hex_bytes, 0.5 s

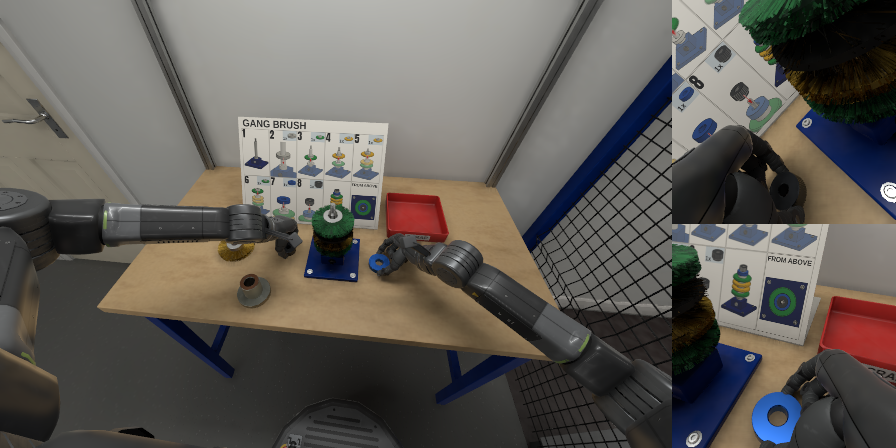R 118 560 390, -56 83 4, 7 0 100, 32, tips 15 13 124, 15 76 125, 6 45 63, -10 43 56, -22 41 51. L -132 559 433, 0 100 0, -35 0 -94, 18, tips 15 -24 124, 16 -68 125, 7 -45 63, -10 -43 56, -22 -42 51. Base. Head 7 46. Camera 575, 0 73 69, 100 0 0

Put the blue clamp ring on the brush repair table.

80A7FA7F8800800800A3C7F16C58337E192483D800800800800800800800800800800800800800800800F7E8158007FF8067FA80F800800800800800800800800800800800800800800
